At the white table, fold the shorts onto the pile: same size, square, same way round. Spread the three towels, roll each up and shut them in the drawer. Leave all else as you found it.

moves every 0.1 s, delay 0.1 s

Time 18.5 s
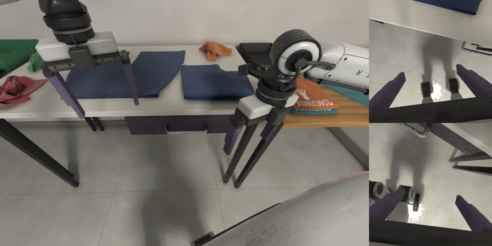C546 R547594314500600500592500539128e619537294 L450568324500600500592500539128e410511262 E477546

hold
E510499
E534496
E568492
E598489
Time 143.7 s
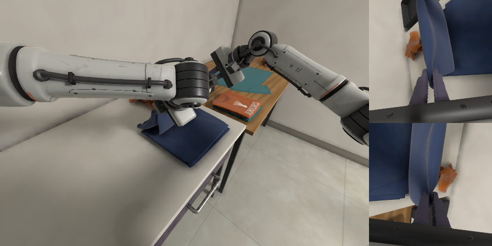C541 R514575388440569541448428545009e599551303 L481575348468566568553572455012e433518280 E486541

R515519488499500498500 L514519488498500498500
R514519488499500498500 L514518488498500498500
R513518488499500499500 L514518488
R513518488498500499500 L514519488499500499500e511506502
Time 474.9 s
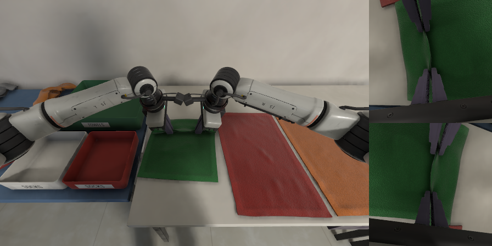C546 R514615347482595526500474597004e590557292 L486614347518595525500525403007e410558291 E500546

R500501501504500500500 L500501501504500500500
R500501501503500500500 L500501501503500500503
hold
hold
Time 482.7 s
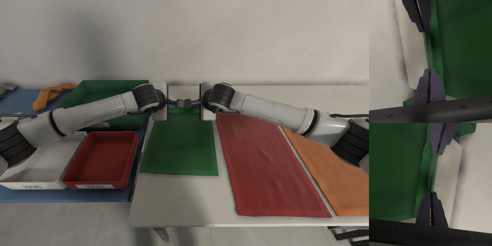C546 R514607378482568571500428569003e590560291 L486607378517567572500573432004e410561290 E500546

R500503493 L500502493
R501503493 L500502493502500500500
R500502494501500500500 L500502495
R500501496e503499499 L500502496
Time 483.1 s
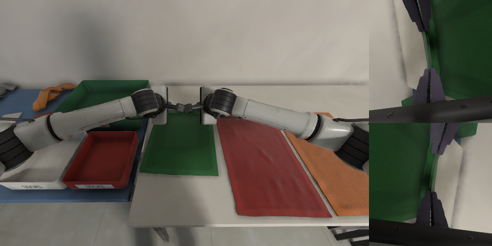C546 R514608375482567572499426568003e592562290 L486608375517566573500574433004e409562289 E500546

R500501498
R500500500
hold
hold
R500500498 L500500498
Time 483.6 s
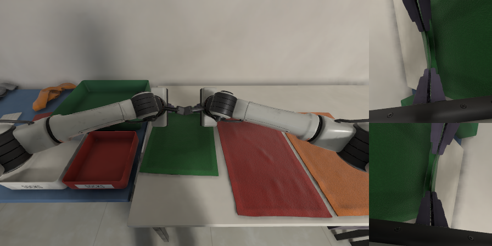C546 R514608374482566573499426567003e592561289 L486608374517566573500574433004e408563288 E500546

R500500496 L500500496
R500500494501501500500 L499500494
R500500493 L499500493
R500500493 L500501493
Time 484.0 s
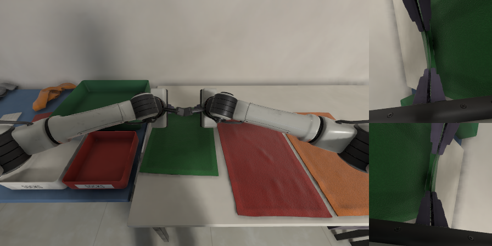C546 R514608372482566573500426567003e593562289 L486608372517566573500574433004e407563288 E500546

R500500493 L501501493
R500501493 L500501493
R500502493 L500502494
R500502495 L500502495
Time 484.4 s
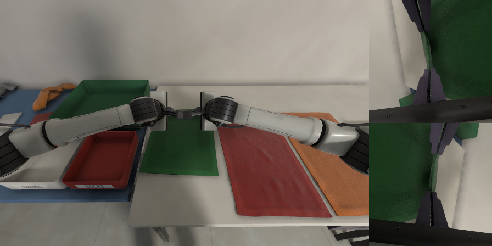C546 R514609369482566573500426567003e594563288 L486609369517566573500574433004e406564287 E500546

R500502496 L500502496
hold
hold
L500500500
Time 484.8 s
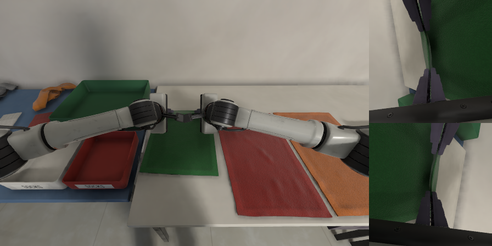C546 R514609367482566573500426567003e595563288 L486609367517566573500574433004e406564286 E500546

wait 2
R500501501 L500501500e500497501
R500503501499500500500 L500503501500500500500
R500505502 L500504502499500500500
R500505503499500501500 L500504502498500500500
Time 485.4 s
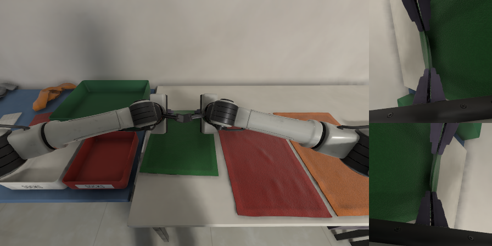C546 R514610367482567573500426568003e594564288 L486611367517566573500574433004e406564287 E500546

R500505503498500501500 L500504503498500500500
R500504504497500500500 L500503504498500500500
R500502504 L500503504
R500501503499500500500 L500502503499500500500
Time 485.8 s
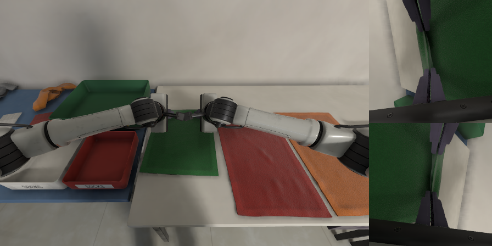C546 R514612369482569570500429570003e593564288 L486612369517569571501571430004e407564287 E500546

R500501501
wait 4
R500500500500500500511 L500500500500500500510
hold
hold
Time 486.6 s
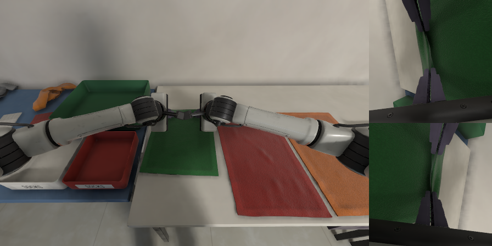C546 R514613369482569570500429570003e593564288 L486613369517569570500571429004e407564287 E500546

hold
hold
hold
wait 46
R501499496499500500500 L500498497499500500500
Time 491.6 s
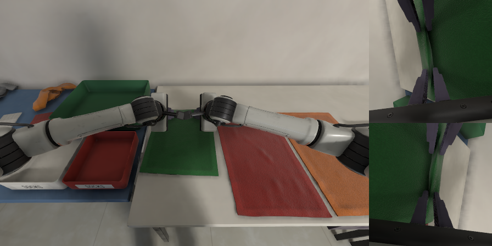C546 R514613369482569570500429570014e593564288 L486613369517569570500571430014e407564287 E500546

R501497493497500499500 L500496494498501500500
R501494494496501499500e500490504 L500494494496501500500
R499493495494501500503 L500493495494500500503
R500492498491500500500 L500492498491500501500
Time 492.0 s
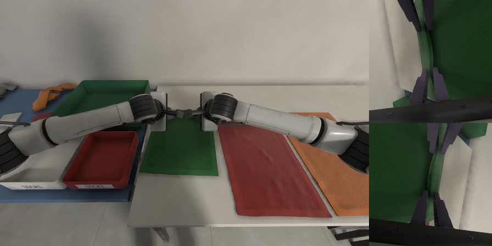C546 R514611367483572567500432574014e593560290 L486611367518572567500568426014e407561288 E500546

R501490501488500500505 L501490501489500501505
R500489503488500500500 L501489503488500500500
R499489504488500500500 L499489504488500500506
R500491505490500500500 L500491505490500500500
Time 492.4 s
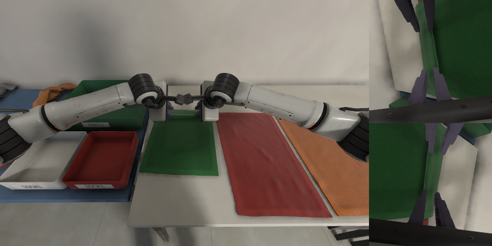C546 R514607367483581556500444583019e590556292 L486607367517581556500557418019e410557291 E500546

R499493504493500500500 L500494504493500500500
R500496502 L500496502496500500500
R500498501499500500500
hold
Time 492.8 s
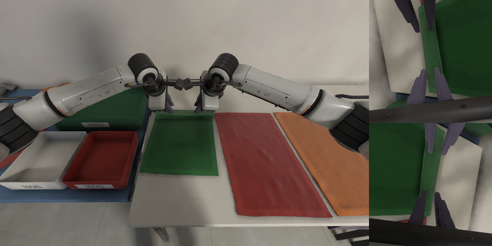C546 R514604369483587546500453588019e586552294 L486604369517587546500547412020e414553293 E500546

hold
R501501506499500499497 L499500506499499500497
R502501512497500499500 L498501513497499501492
R502502517495501498500 L498502518494499502500
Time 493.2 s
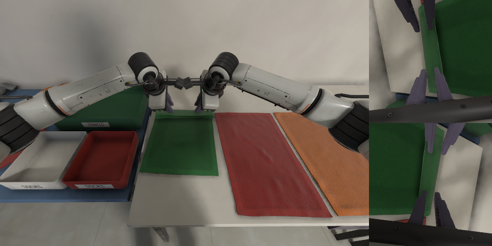C546 R514604370483588545500454589019e585552295 L486604370517587546500546411020e415553294 E500546

R502502519493501498500 L498503519493499502496
R501503518493501498492 L498503517493499502500
R501505516494501498484 L498504516494498502495
R502506514494501497500 L499505514494498503500
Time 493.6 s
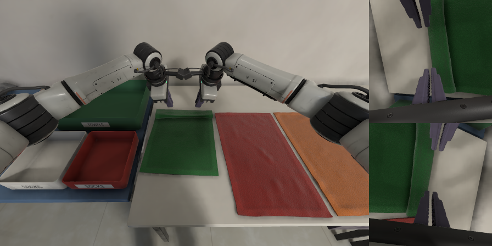C546 R515605378486592536500463593007e575549298 L485605377514592537500537407005e425550297 E500546

R502507511494501497500 L499507511494499502500
R500510508495500499500 L499510509495499501500
R500513508497500500500 L499514508497499501500
R500516505498500500500 L500516505498500501500
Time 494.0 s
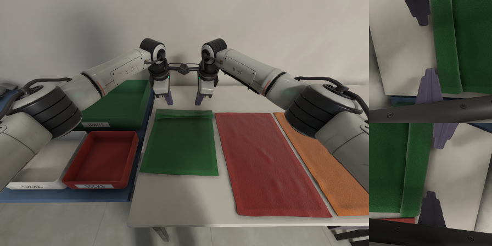C546 R515609383489596527499473596000e559547299 L484609383511596528501528404000e441547299 E500546

R500517502498501499500 L500517502498500500500
R501514500 L499514500
R500509500499500500500 L500510499499500500500
R501505500 L500505500
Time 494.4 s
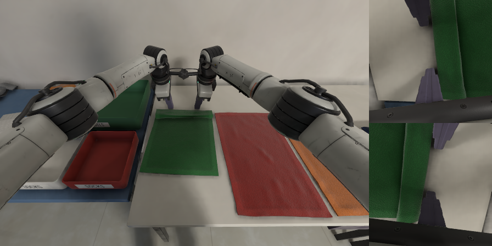C546 R515616383490596525500475597000e554548299 L484615383511596525501525403000e445549299 E500546

hold
L500500500
hold
hold
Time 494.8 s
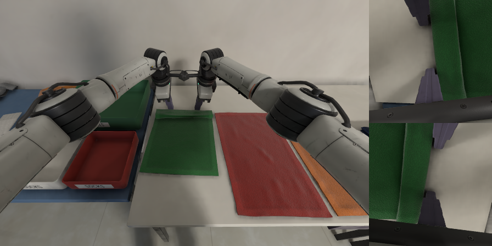C546 R515616383489596524500476597000e554549299 L484616383511596525501525403000e445549299 E500546

R500500498 L499500498
R500500496 L499500496499500500500
R500500495499500500500 L500500495
R500499495498500500500 L500499494498500500500
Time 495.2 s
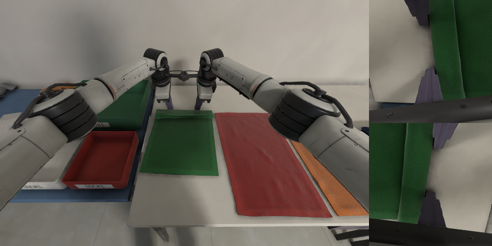C546 R515616383489596524500476597000e556549299 L484616383510596524501524403000e444550299 E500546

R500497494498500500500 L499498494497500500500
R500496494497500500500 L500496494497500500500
R501496495497500500500 L501495494497500500500
R499495495497500500500 L500495495
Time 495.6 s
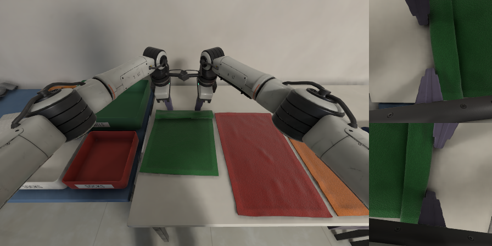C546 R515615380490597520500479598000e556548299 L484615380510597520501520402000e443549299 E500546

R500495495 L500495495498500500500
R500495495498500500500 L500495495497500500500
R501495495497500500500 L500495495497500500500
R500495495497500500500 L500496495498500500500
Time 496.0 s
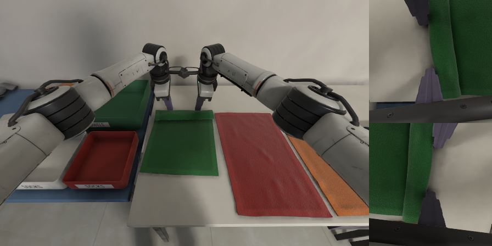C546 R515613378490598518500482598000e557547299 L484613378510598517501517402000e443548299 E500546

R499495495498500500500 L499495495498500500500
R499495495498500500500 L500495495497500500500
R500496496498500500500 L501496496
R500498497498500500500 L500497497498500500500
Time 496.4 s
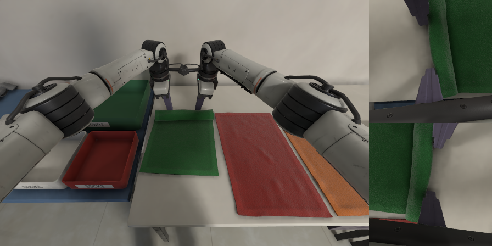C546 R515611376490598514500486599000e556546299 L484611376511598514501514401000e444547299 E500546

L499499499
hold
hold
hold
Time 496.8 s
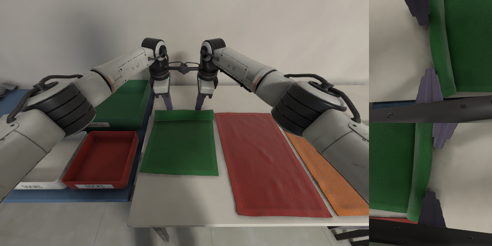C546 R515610375490599512500487599000e555546299 L484610375511599512501512401000e444546299 E500546

R500499498499500500500 L500499498
R501497495 L500498495499501500500
R501496493498500500500 L500498493498501500500
R501498492497500500500 L501498491497500500500
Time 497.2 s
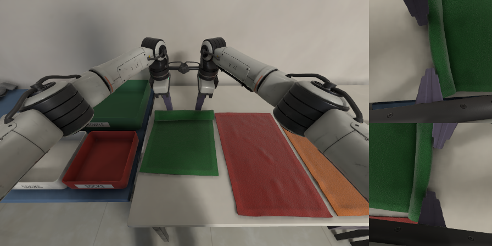C546 R515610374490599511500488599000e557545300 L484610374511599511500511401000e443546299 E500546

R500498491497500500500 L500498491
R500499490498500500500 L500499491498500500500
R500500490498500500500 L500500490498500501500
R500500490498500500500 L500500490498500500500
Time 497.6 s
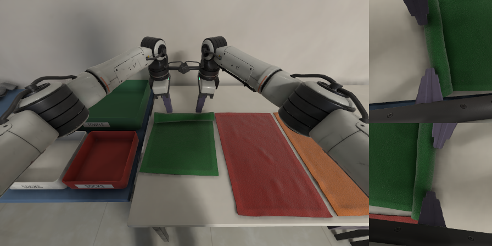C546 R515609369490599507500492600000e560546300 L484609369510599508500508400000e440547299 E500546

R500500490498500500500 L499500490498500500500
R500500490498500500500 L499500491498500500500
R500501491498500500500 L500501491498500500500
R500501491 L500501490
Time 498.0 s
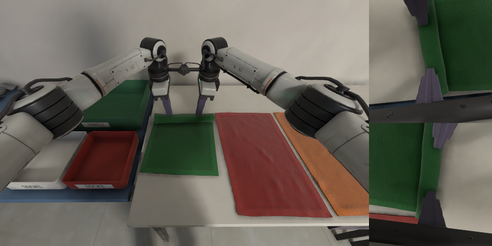C546 R516609366490599505500495600000e563547299 L484609366510599505500505400000e437548299 E500546

R500502491499500500500 L500502490499500500500
R501502490499500500500 L500502491499500500500
R500502490 L500502491
R500502491 L500501491
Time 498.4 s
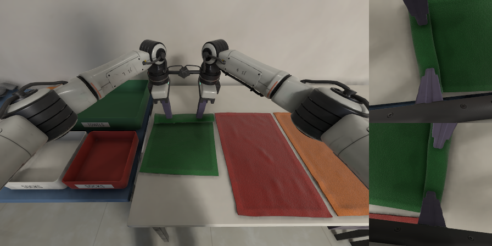C546 R515610361490599504500496600000e568549299 L484610361510599504500504400000e432550298 E500546

R500502491 L500501490
R500501491 L500502491
R500501493 L500502493
R500501495 L500501495
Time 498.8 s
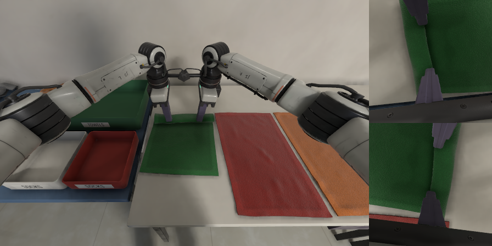C546 R515610358490599504500496600000e571550298 L484611357510599504500504400000e429551298 E500546

R500500497 L500500497
R500500499
hold
hold
hold
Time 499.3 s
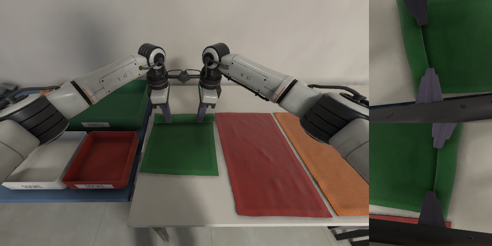C546 R515611357490599504500496600000e572551298 L484611357510599504500504400000e428551298 E500546

R500495501498500500500 L500494501498500500500
R499489502497500500500 L500488503497500500500
R499489505 L500488506
R499492509 L500493509500500500500
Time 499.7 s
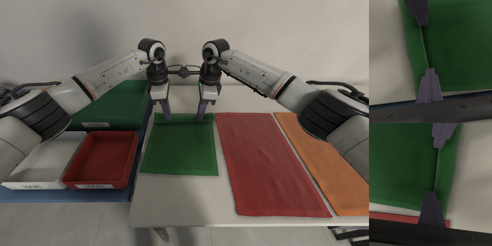C546 R515608357490599501500499600000e570549299 L484608357510599501500501400000e430550298 E500546

R500495514502500500500 L500495515502500500500
R500497519504500500500 L500497519504500500500
R501498523504500500500 L500498522504500500500
R500499523504500500500 L500499523504500500500
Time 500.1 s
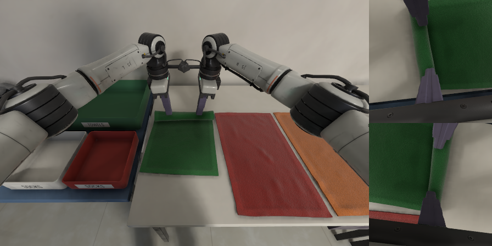C546 R515606364490599504500496600000e565546299 L484606364510599504500504400000e435547299 E500546

R499502522 L500502522503500500500
R500504521502500500500 L500505520502500500500
R499508517502500500500 L501508517
R500512512 L500511512
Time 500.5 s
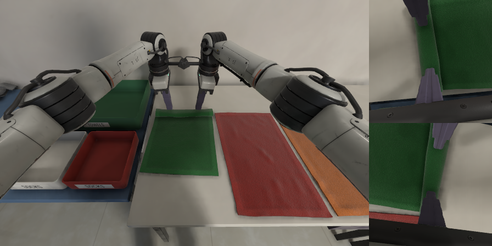C546 R515608374489599507499492600000e550542299 L484607374511599507500507400000e449543299 E500546

R501515507e462495493 L500515507
R501517502e484503497 L499517503
R500516500e507510501 L500517501
R501514500 L500514501e498507500
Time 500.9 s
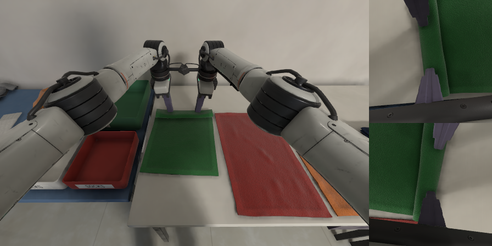C546 R515615375489599508499492600000e543544298 L484614375511599508500508400000e457544298 E500546

R501509500 L501509500e494506501
L500505500500500500500
hold
R501506500
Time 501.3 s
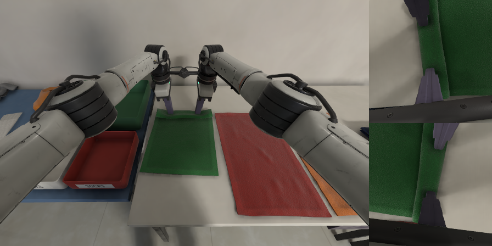C546 R515615376489599509499491600000e544544298 L484616376511599509500509400000e456545298 E500546

hold
hold
R501508498e512508502 L500506498
R501509496e522511504 L500507494
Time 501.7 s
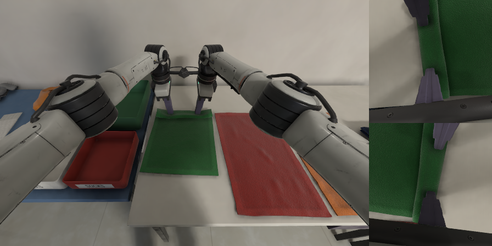C546 R515615376489599509499491600000e545545299 L484616376510599509500509400000e454545299 E500546

R501508493 L500506491
R501506488 L499505488499499500500
R501504486497501500500 L499502487498499500500
R501501487 L499499487497500500500
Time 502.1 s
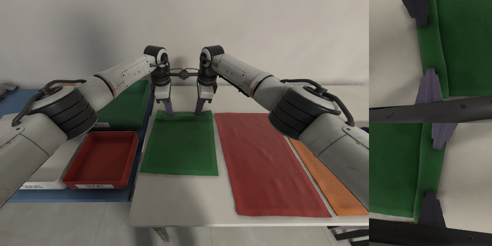C546 R515615373489599509499490600000e555548299 L484615372510599510500510400000e444548299 E500546

R500498488496500500500 L499497488496500500500
R501496488494500500500 L500495489495500500500
R500495488494500500500 L500494489495500500500
R500495488495500500500 L500494489495500500500
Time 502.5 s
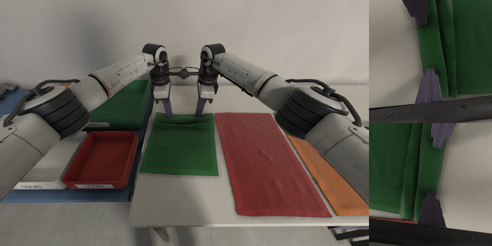C546 R515614368490599503500497600000e558548299 L484614367510599504500504400000e441548299 E500546

R500496489 L499496489
R500497489 L500498488498500499500
R500499488499500500500 L500499488
R500500487 L500499488
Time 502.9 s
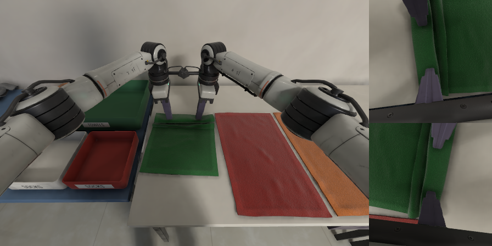C546 R515612363490599500500500600000e562548299 L484612362511599500501500400000e438548299 E500546

R500501487 L500500488
R500501488 L500501488
R500501488 L500502488
R501502488 L500502488
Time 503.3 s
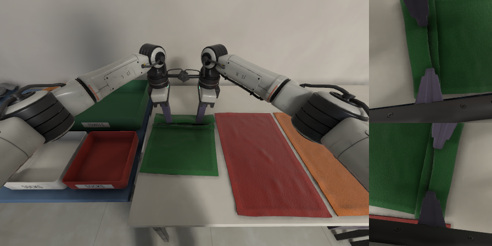C546 R515612357490599500500500600000e568550299 L484612357511599500501500400000e432550298 E500546

R500502488 L500502488
R500502488 L500502488
R500501488 L500502487
R500501488 L499502488
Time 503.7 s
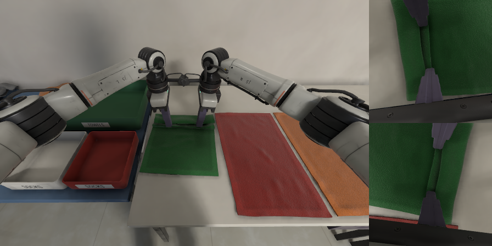C546 R515613352490599500500500600000e573552298 L485613352511599500500500400000e427552297 E500546

R500502488 L500502488
R500502488 L500501488
R500501490 L500501490
R500501494 L500501494
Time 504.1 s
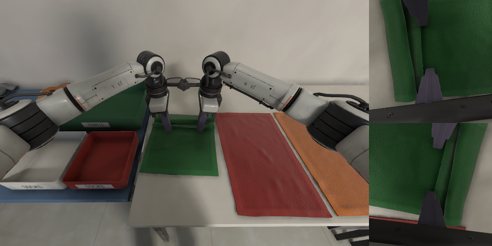C546 R515614347490599500500500600000e577554297 L484614347511599500501500400000e423554296 E500546

R500501497 L500501497
hold
hold
hold
R494492497 L495493497500500501500
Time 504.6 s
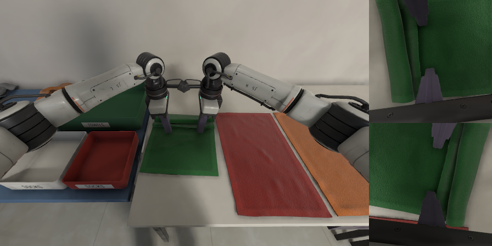C546 R515614346490599500500500600000e578555296 L484614345511599500501500400000e421554296 E500546

R490486493 L490486493
R491487486 L492487488
R496494480499500500500 L496494482499500500500
R499499475498500500500 L499499475498500500500e489507495
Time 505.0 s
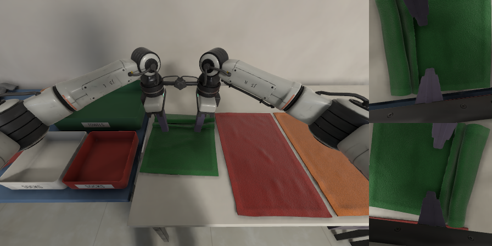C546 R512610343490599500500500600000e578553297 L482610343510600500501500400000e418553295 E500546

R500501470497500500500 L499501470497500500500
R500501466497500500500 L500502465497500500500
R500501464497500500500 L500502463497500500500
R500502464497500500500 L500502464497500500500
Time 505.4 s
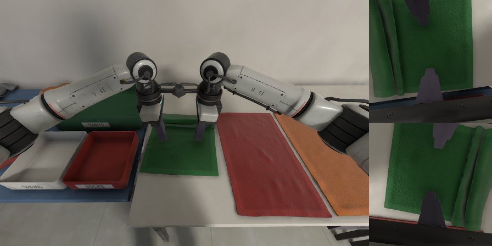C546 R512610328490599496500504600000e584556294 L481610328510599497501497400000e410556291 E500546

R500503465497500500500 L500503465497500500500
R500507467 L500506467
R501510470 L500510470498500500500
R500512480 L500512480
